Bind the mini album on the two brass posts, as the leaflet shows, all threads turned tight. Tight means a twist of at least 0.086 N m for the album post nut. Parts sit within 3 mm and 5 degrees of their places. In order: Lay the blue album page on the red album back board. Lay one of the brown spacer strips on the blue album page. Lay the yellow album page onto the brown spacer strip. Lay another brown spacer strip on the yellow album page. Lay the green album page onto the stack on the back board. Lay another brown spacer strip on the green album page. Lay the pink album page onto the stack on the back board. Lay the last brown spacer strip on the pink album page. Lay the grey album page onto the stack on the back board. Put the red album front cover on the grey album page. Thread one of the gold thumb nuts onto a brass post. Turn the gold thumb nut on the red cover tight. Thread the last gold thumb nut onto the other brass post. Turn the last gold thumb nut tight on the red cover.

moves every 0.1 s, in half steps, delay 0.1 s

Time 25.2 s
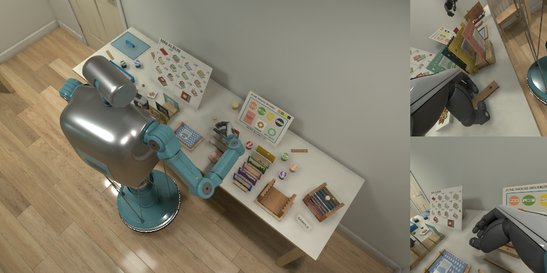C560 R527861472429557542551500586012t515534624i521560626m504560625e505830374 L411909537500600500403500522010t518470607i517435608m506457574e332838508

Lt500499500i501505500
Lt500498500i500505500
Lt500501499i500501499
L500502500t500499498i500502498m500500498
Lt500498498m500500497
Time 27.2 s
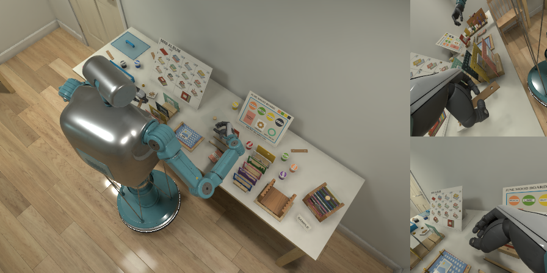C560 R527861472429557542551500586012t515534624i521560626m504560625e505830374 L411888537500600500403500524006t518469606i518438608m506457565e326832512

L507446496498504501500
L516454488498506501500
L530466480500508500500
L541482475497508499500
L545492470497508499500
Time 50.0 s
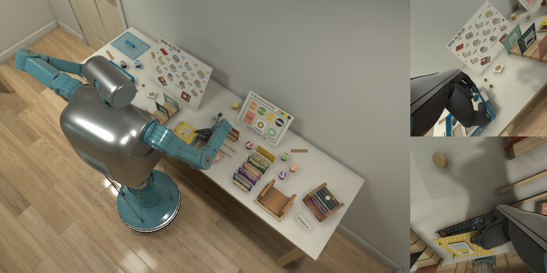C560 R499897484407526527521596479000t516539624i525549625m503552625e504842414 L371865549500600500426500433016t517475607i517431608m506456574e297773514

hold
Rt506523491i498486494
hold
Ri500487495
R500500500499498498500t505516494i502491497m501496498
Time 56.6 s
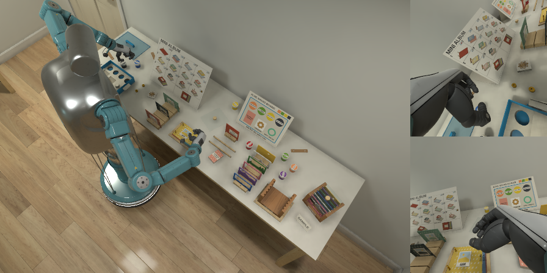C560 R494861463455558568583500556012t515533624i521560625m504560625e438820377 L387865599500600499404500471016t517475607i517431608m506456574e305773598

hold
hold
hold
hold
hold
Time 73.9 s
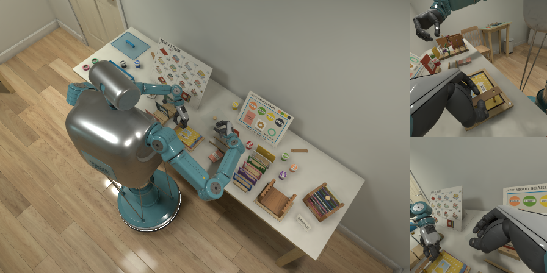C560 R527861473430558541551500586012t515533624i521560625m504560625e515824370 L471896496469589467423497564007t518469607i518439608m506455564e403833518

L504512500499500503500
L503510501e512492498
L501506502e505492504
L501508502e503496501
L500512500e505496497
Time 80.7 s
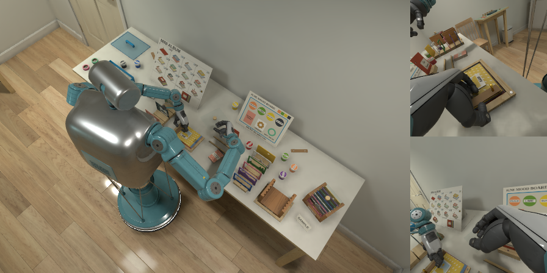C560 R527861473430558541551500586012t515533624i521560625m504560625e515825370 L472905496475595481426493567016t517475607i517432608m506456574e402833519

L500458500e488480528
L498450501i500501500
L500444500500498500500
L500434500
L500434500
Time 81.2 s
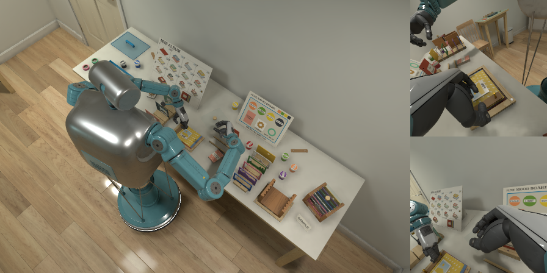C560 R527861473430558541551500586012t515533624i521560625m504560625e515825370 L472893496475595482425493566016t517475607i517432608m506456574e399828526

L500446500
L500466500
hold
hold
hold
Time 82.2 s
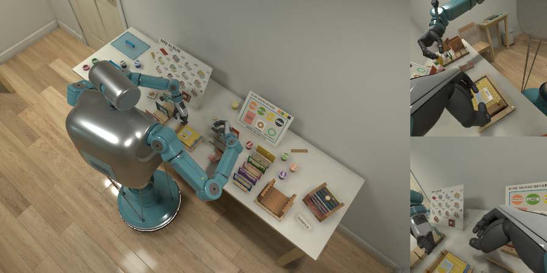C560 R522863476429557541551501586012t515533624i521560625m504560625e512831371 L472883496475595481425493566016t517475607i517432608m506456574e398825529

R439514551501506502500e448576534
R438504561504508502500e446576542
R443494562505508502500e448568550
R455486558504508500500e454554549
R468486546504508500500e465538540
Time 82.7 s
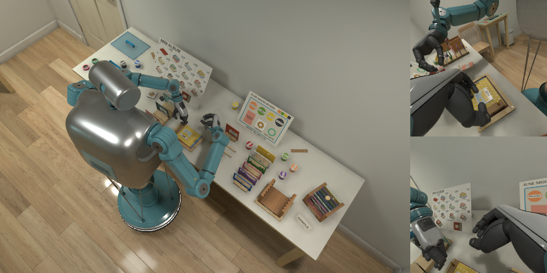C560 R507864491431555547556499583012t515533624i521560625m504560625e498849382 L472883496475595481425493566016t517475607i517432608m506456574e398825529

R482490529e480522525
R493496511
hold
hold
Rt500497500i500503500m500503500 L500474500503494501500
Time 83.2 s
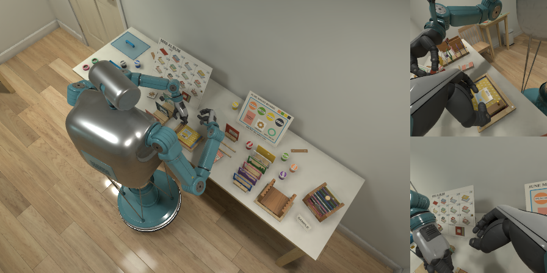C560 R504862495432554549558498582012t515533624i521560625m504560625e496852386 L472883496475595481425493566016t517475607i517432608m506456574e398825528

L497450502504486500500
L476438514506476499500e454468545
L450440526506470499500e426466556
L426460540506466499500
L409484547506466499500
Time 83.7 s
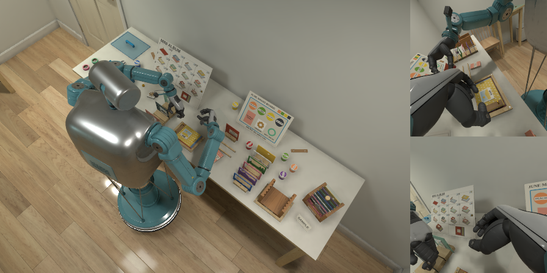C560 R504862495432554549558498582018t515530624i521563625m504563625e496852386 L463869501480596482412491547016t517475607i517432608m506456574e383818540

L402494551506466499500
L400494550506468499500
L401494552508468498500
L401496552509468500500
L402496551507466501500e380472488
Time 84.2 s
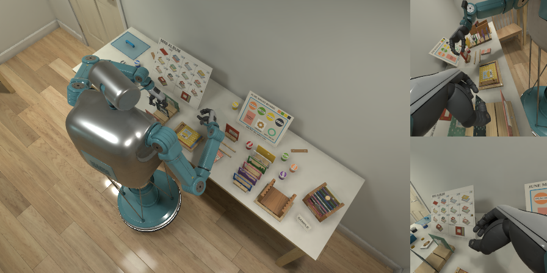C560 R504862495432554549557498582018t515530624i521563625m504563625e496852386 L437868515488598484402491518016t517475607i517432608m506456574e349815543

L402496551507466501500e382466479
L401496552509464500500
L401496552509464500500
L404494550509464500500
L406496549508462498500
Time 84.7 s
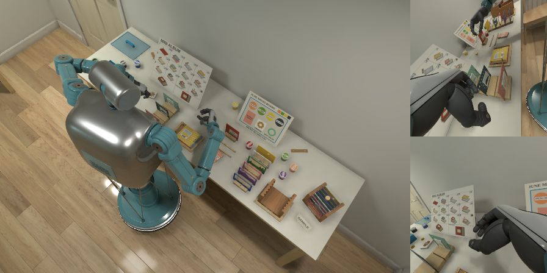C560 R504862495432554549558498582018t515530624i521563625m504563625e496852386 L411867528493599488402492484016t517475607i517432608m506456574e318805534

L408496548508462498500
L408496548509464500500
L408496548509464500500
L408496548509462500500
L409496547509462500500
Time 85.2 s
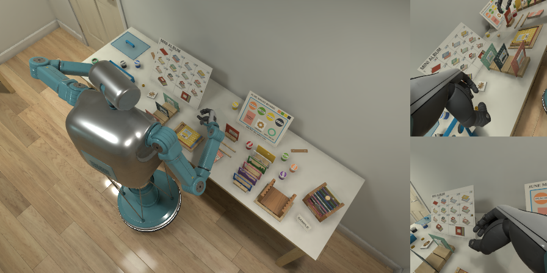C560 R504862495432554549558498582018t515530624i521563625m504563625e496852386 L386865541498600495413496451016t517475607i517432608m506456574e299791517

L417496545508466498500
L435498535506474499500
L454498524504482500500
L477498513503490501500
R498500504500502500500 L493500504
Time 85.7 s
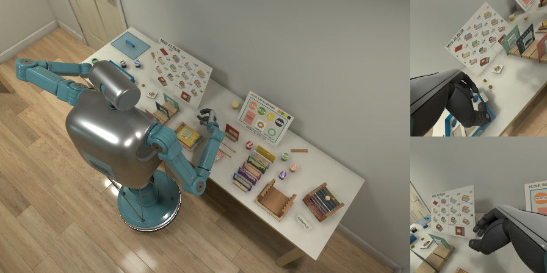C560 R504862495432554549558498582018t515530624i521563625m504563625e496852386 L371865550500600500426500433016t517475607i517432608m506456574e294783507

R482500517
R464502534503504501500
R443504553504506502500
R430504567504508502500
R424506573504510502500
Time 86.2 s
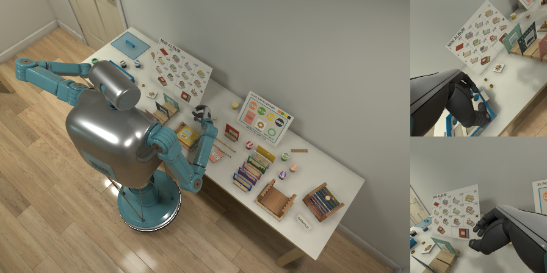C560 R493863506433552553561498579018t515530624i521563625m504563625e489857394 L371865549500600500426500433016t517475607i517432608m506456574e294783507

R425512570504508502500
R436528557503506501500
R451542544
R465552531501502502500e486504515
R473554525e500500509
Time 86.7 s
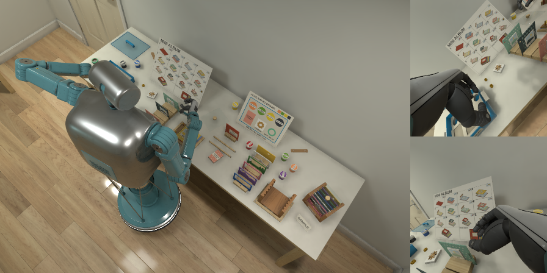C560 R478871520435550557565497576018t515530624i521563625m504563625e477863404 L371865550500600500426500433016t517475607i517432608m506456574e294783507

R479548519e506500506
R481538515e508500507
R489522509e509498504
hold
hold
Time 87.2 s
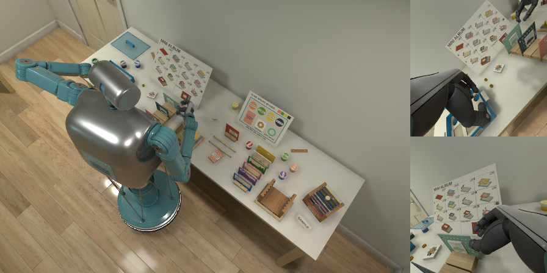C560 R474879523435549558565497576018t515530624i521563625m504563625e478862405 L371865550500600500426500433016t517475607i517432608m506456574e294783508

hold
R492508509499500498500
R482516517e497502515
R478518522e505502518
R477518520
R479516519
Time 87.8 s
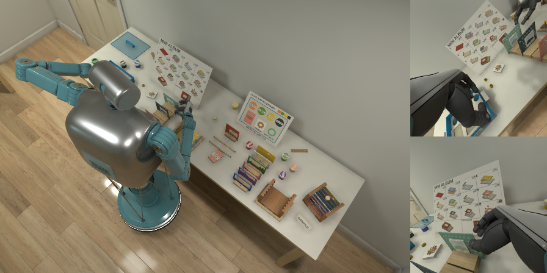C560 R470882527435550557565497576018t515530624i521563625m504563625e478863409 L371865550500600500426500433016t517475607i517432608m506456574e294783507

R481514515e497500515
R489508509
hold
hold
hold
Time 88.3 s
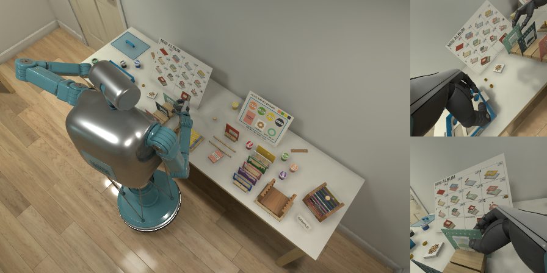C560 R467885529435550557565497576018t515530624i521563625m504563625e477863411 L371865550500600500426500433016t517475607i517432608m506456574e294783508

Rt500505500i500496500m500495500
hold
Rt500505500i500496500m500495500
Rt500504500i500495500m500495500
Rt500504500m500495500
Rt500504500i500495500m500495500
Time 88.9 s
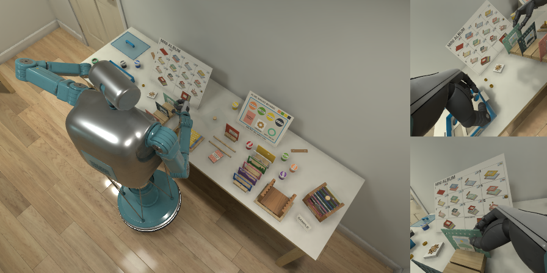C560 R467885529435550557565497576004t515537624i521557625m504555626e477863411 L371865550500600500426500433016t517475607i517432608m506456574e294783508

Rt500504500i500495500m500495500
Rt500504500i500495500m500499500
Rt501504499i500498499m500498499
R500500500t501512495i499494497m500495497
Rt502519491i499489494m500492495
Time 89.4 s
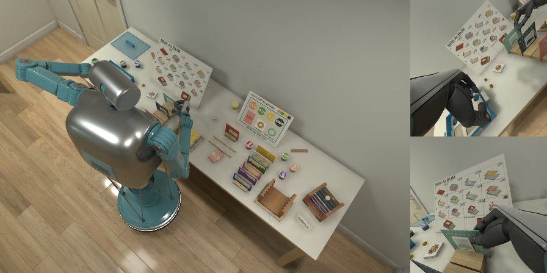C560 R467885529435550557565497576000t515540624i521553625m504553626e477863411 L371865550500600500426500433016t517475607i517432608m506456574e294783508

Rt502519491
R500488500t502519492i499488495m501492496
R502468499i499489495e513498499
R501444497498498501500e521496500
R504422495
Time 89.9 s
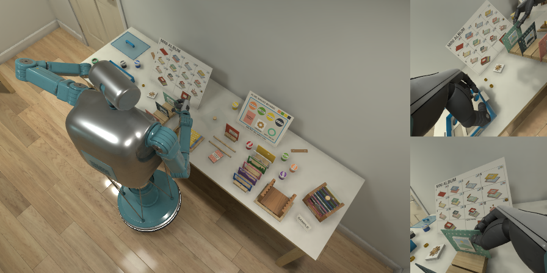C560 R467878529435550557565497576000t515541624i520552625m504552625e479863411 L371865550500600500426500433016t517475607i517432608m506456574e294783508

R507406492
R507396489501500502500
R509402483496500505500
R517420477486500512500
R522448474479502519500
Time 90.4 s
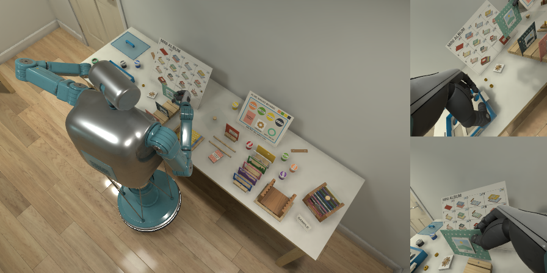C560 R470854525433550555565504576000t515541623i520552625m504552625e482862414 L371865550500600500426500433016t517475607i517432608m506456574e294783508

R524478473473502522500
R521500472470502524500
R521506472470500524500
R523506471470500524500
R524506473470502524500
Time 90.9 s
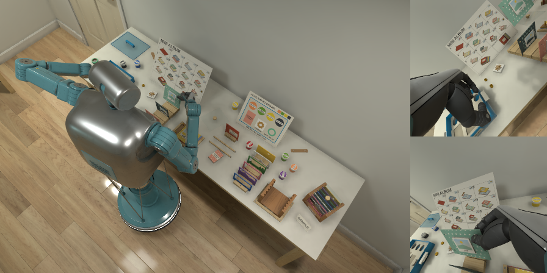C560 R476852517423547543561537570000t515541623i520552625m504552625e489860418 L371865550500600500426500433016t517475607i517432608m506456574e294783508

R522508474470502524500
R521506472472502523500
R523506471472502523500
R523508471470502524500
R523512471470502524500
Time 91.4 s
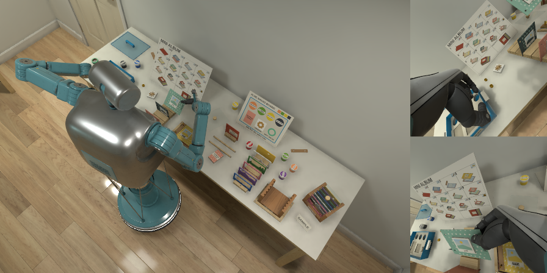C560 R481853509414539533551567554000t515541623i520552625m504552625e495857419 L371865549500600500426500433016t517475607i517432608m506456574e294783508

R523516471470502524500e527488499
R523522468469502522500e539482484
R526530465468502520500e542480476
R527540462469502518500e542478472
R527546462469504518500e537480472
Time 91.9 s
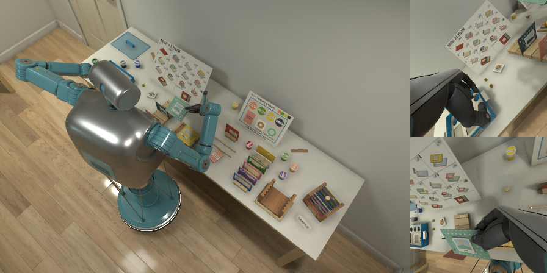C560 R487860500408530525537588531000t515541623i520552625m504552625e504853415 L371865550500600500426500433016t517475607i517432608m506456574e294783508

R528550461466504517500e537476472
R527552459466504517500e535476476
R527552459466504517500e534474479
R528554461466504517500e525480488
R525558467472502511500
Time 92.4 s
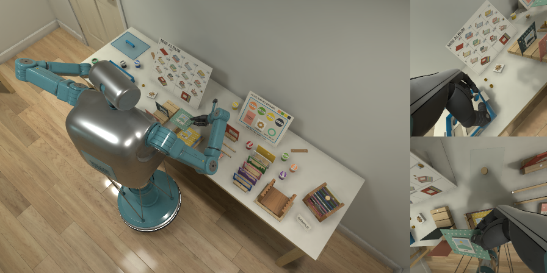C560 R495873489405521521522598500000t515541623i520552625m504552625e513847409 L371865549500600500426500433016t517475607i517432608m506456574e294783507

R515566478480502505500
R507564489486502499500
R501554497492500498500
R500536500495500496500
hold
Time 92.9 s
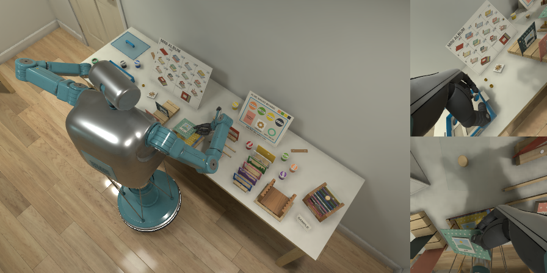C560 R497888486404523519521597488000t515541623i520552625m504552625e512848411 L371865550500600500426500433016t517475607i517432608m506456574e294783507

hold
hold
R498510501504496502500
R497522499506494506500
R496524500506494506500
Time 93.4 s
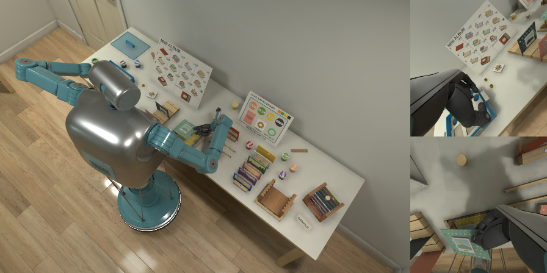C560 R497890486404521517519598490000t515541623i520552625m504552625e511848412 L371865550500600500426500433016t517475607i517432608m506456574e294783507

R498522501505494504500
R500514500
R500508500
R500506500500500500500
R500508500
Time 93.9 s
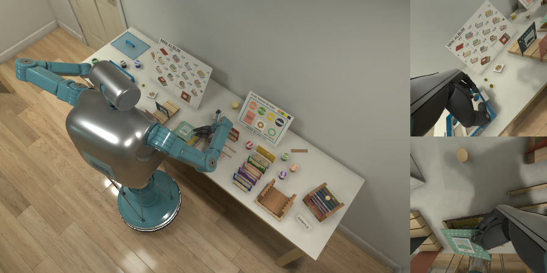C560 R496894486403519515518598493000t515541623i520552625m504552625e510849413 L371865549500600500426500433016t517475607i517432608m506456574e294783507

R500510500
R500510500
R500510500
R498510501
hold
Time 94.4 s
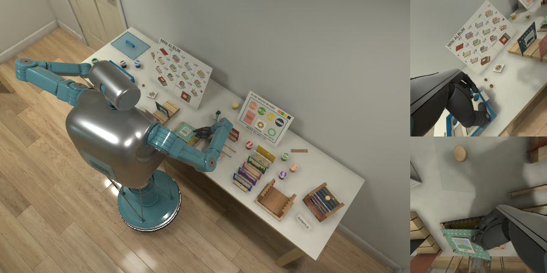C560 R496897486403518515518598493000t515541624i520552625m504552625e510849414 L371865549500600500426500433016t517475607i517432608m506456574e294783507

hold
hold
R501502502499500498500
R501504502495500496500
R501506502494500494500
R501506502493500492500
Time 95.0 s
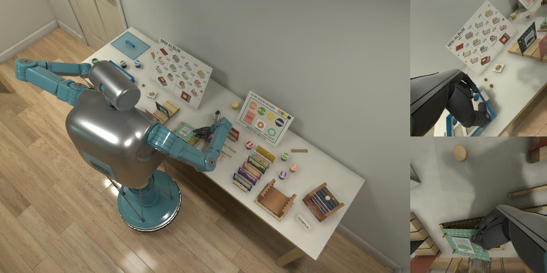C560 R496897486403521515520598491000t515541624i520552625m504552625e510849415 L371865549500600500426500433016t517475607i517432608m506456574e294783508

hold
hold
hold
R500500500
hold
hold
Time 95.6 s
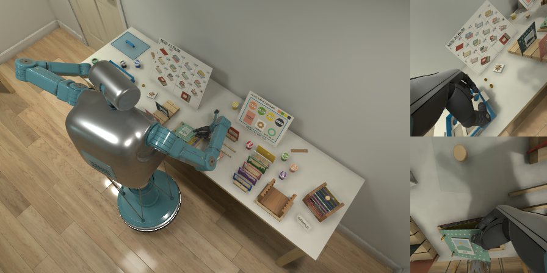C560 R496897486404524514523597488000t515541624i520552625m504552625e510849415 L371865549500600500426500433016t517475607i517432608m506456574e294783508

Rt501519492i500489496m500492496
R500502500499500498500t500512496i500494498m500495498
R502500499500500491500t500502500i500499500m500499500
R502500499498500485500t500499500i499501500m500501500
R500500500496502481500t500499499i499501499m500502499
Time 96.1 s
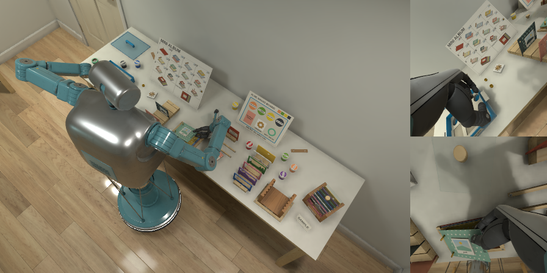C560 R496898486405529514527596488000t515539624i521553625m504552626e510849414 L371865550500600500426500433016t517475607i517432608m506456574e294783507

R500500500497502479500t500499499i500502499m501502499
R502502499497500479500t500498500i500503500m500503500
R502502496497500479500t500496500i500504500m501505500
R504502495497500479500i500502500m500505500
R504502495497500479500t500499500i500501500m500505500
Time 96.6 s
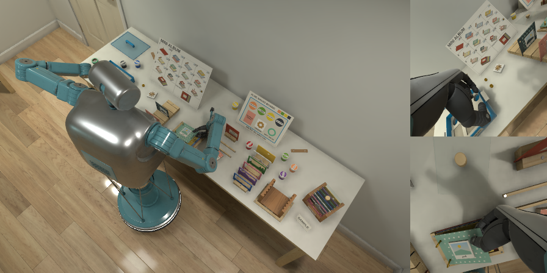C560 R497898486413547514545588485006t515536624i520557625m504555625e511848411 L371865550500600500426500433016t517475607i517432608m506456574e294783507

R506502494495500480500
R507502492495500480500m500504501
R508502491497498479500
R513500486497500479500m500501501
R521496481496500477500
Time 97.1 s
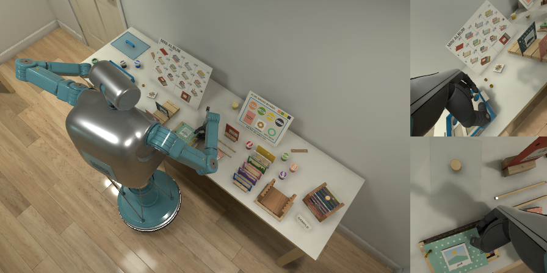C560 R499900484424564511562577483008t515535624i520558625m504558625e512848409 L371865550500600500426500433016t517475607i517432608m506456574e294783507

R526478476497500474500
R523440480497498470500m500501500
R520420482501496469500t500499500i500501500m500501500
R520432486515490478500i501502501
R519456489523482487500
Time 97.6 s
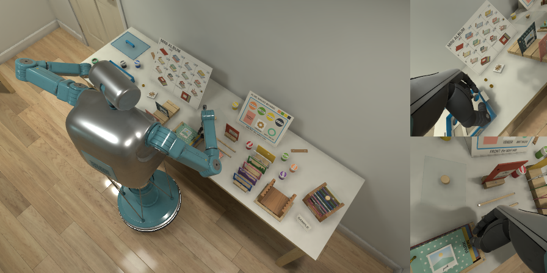C560 R506888479442581511579559484009t515535624i520558625m504560625e517842403 L371865550500600500426500433016t517475607i517432608m506456574e294783507

R520476491527478494500t500499501
R519486494530478497500
R518488492530478497500
R518486492530478497500
R519488494530478497500
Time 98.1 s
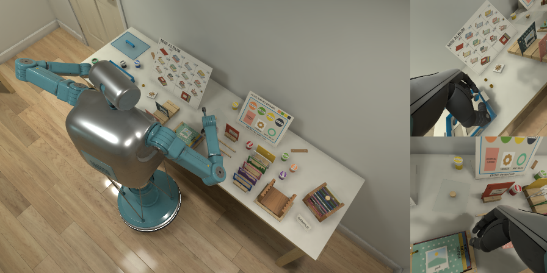C560 R511882477444580521583554515011t515534625i521560626m504560626e520833388 L371865550500600500426500433016t517475607i517432608m506456574e294783507

R519488494531478498500
R518488492531478498500e506450450
R518488492530478497500
R519488494530478497500
R519488494529480498500
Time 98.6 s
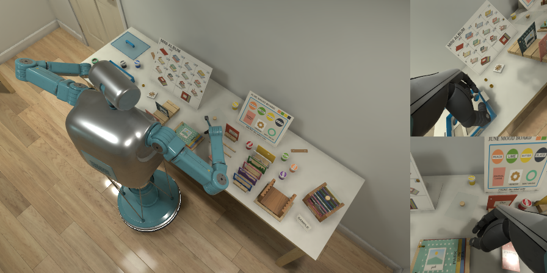C560 R516878475441575530578543546011t515534625i521560626m504560626e522821375 L371865549500600500426500433016t517475607i517432608m506456574e294783508

R519488494529480498500
R519488494531478498500
R519488494531478498500
R522490494530478497500
R525490495529478495500
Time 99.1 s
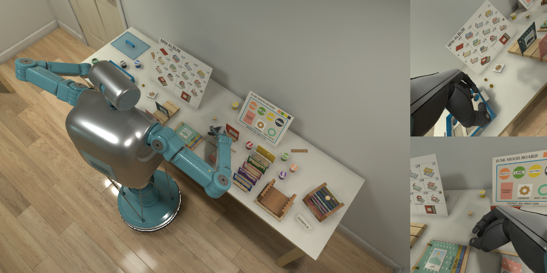C560 R521875474435567537567526570011t515534625i521560626m504560626e523813371 L371865549500600500426500433016t517475607i517432608m506456574e294783508

R522488494530480497500
R518488495530480497500
R513490495526480497500
R510492497520484498500
R508494498513490499500
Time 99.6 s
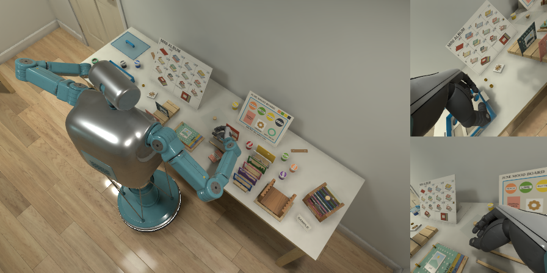C560 R526872472430558541554504584011t515534625i521560626m504560626e513828371 L371865549500600500426500433016t517475607i517432608m506456574e294783508

R503498498506496499500
R500500500
hold
hold
B500501498
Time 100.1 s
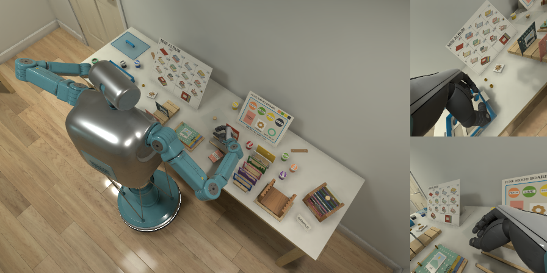C560 R526871472429557542551500586011t515534625i521560626m504560626e512830371 L371865550500600500426500433016t517475607i517432608m506456574e294783508

B500507491
B499516479
B499526467
B500535456
B500542447
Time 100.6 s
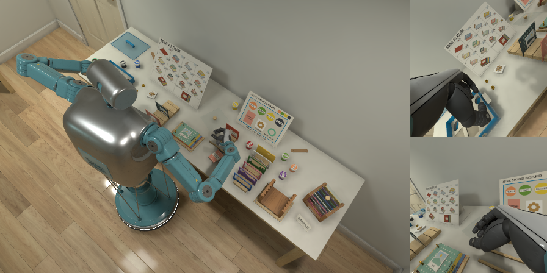C560 R522871467433557547558500582011t515534625i521560626m504560626e497830367 L373865556500600500421500439016t517475607i517432608m506456574e292783524

B500548439
B501553432
B501556428
B501558426
B501558426
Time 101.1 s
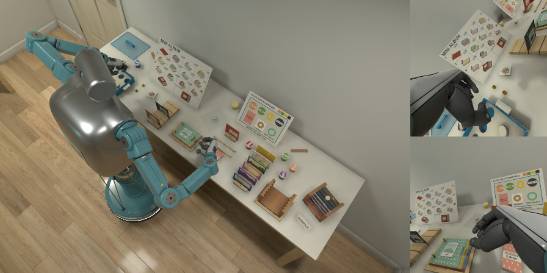C560 R503871453447557563577500564011t515534625i521560626m504560626e451830362 L381865577500600500408500461016t517475607i517432608m506456574e296783568

B502556428
B501552432
B501548438
B500542446
B500535455
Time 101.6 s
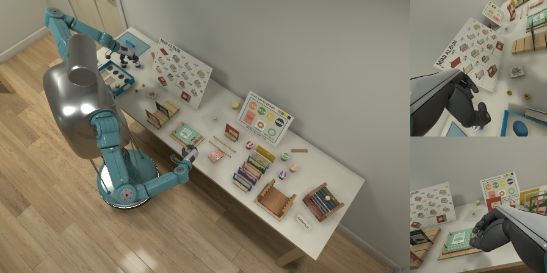C560 R481871445465557574591500542011t515534625i521560626m504560626e409830370 L396865596500600500401500486016t517475607i517432608m506456574e310783608

B500526466
B500517477
B500508489
hold
hold
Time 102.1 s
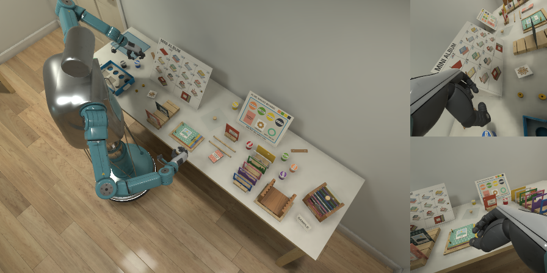C560 R472871443473557577594501533011t515534625i521560626m504560626e397830374 L403865602500600500400500496016t517475607i517432608m506456574e316783619

hold
hold
L507510521500496500500
L517522543500490500500
L526536566500486500500
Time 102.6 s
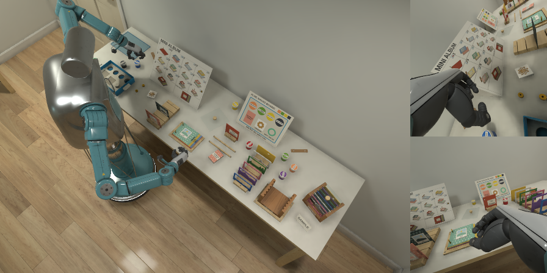C560 R473871443472557577594501533011t515534625i521560626m504560626e397830374 L403866604500600500400500494016t517475607i517432608m506456574e318784619

L531544579500484500500
L534548589500480500500
L535546590500480500500
L536546592502480499500
L536546592502480499500
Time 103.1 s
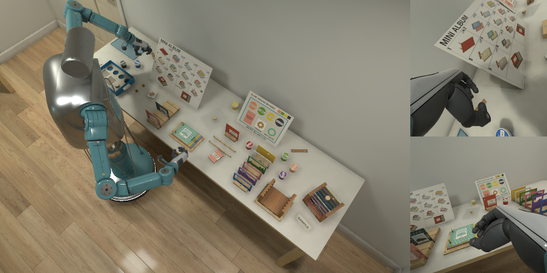C560 R473871443472557577594501533011t515534625i521560626m504560626e397830374 L412878626499600499403499478016t517475607i517432608m506456574e328793623

L535548590502480499500
L532550585502482499500
L524558562502486499500
L515564538502492499500
L504558516
